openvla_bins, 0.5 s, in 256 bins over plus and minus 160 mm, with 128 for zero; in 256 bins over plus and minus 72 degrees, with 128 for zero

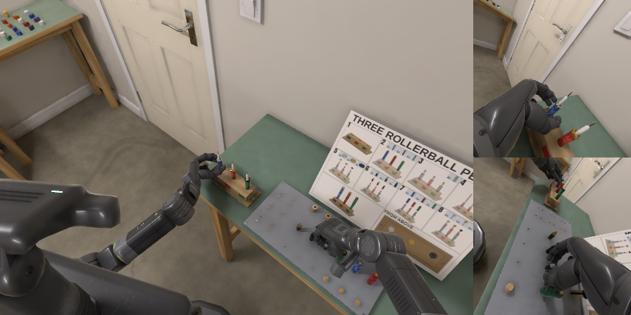R 253 250 859, 5 61 79, -52 -66 54, 25, tips 15 27 124, 24 67 125, 6 66 125, -10 40 66, -22 39 59. L -59 20 1008, 81 -24 53, 54 65 -53, 30, tips 15 -24 124, 23 -69 125, 6 -69 125, -10 -40 66, -21 -39 60. Base. Camera 868, -5 -61 -79

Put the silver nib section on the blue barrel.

128 127 128 128 128 128 67 128 128 128 128 128 128 128 128 128 128 128 128 128 128 128 128 128 129 128 128 128 80 128 128 128 128 128 128 128 128 128 128 128 128 128 128 128 128 128 128
